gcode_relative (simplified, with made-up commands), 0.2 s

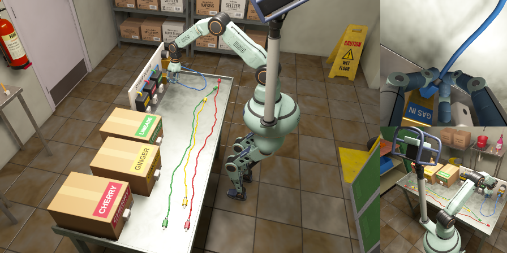R 577 -35 59, 6 10 -99, -29 95 8, 4, tips 0 -16 145, 3 4 145, -7 6 142. Base. Camera -135 1392 1154, 28 -67 -69, -93 -38 0

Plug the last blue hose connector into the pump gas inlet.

G91 G1 X3.2 Y0.8 Z0.3 A0.0 B0.0 C0.0 S26.6
